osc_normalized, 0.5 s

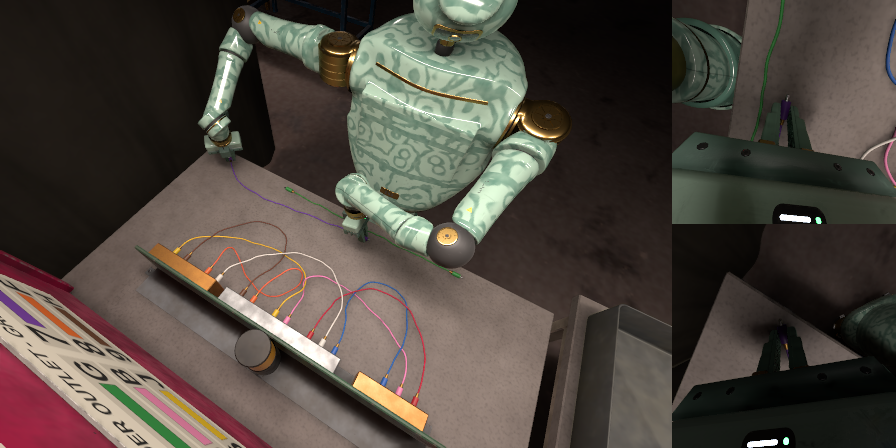R 220 -582 14, -18 -19 -96, -70 71 -1, 11. L 257 -18 14, -2 26 -97, 100 3 -1, 11. Base. Camera 715 116 842, -47 -24 -85, -50 86 4

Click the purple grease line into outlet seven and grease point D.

[0.016, 0.026, 0.179, 0.000, 0.001, 0.055, 0.99, 0.002, 0.005, 0.108, 0.000, 0.000, 0.000, 0.99, 0.000, 0.000, 0.000]
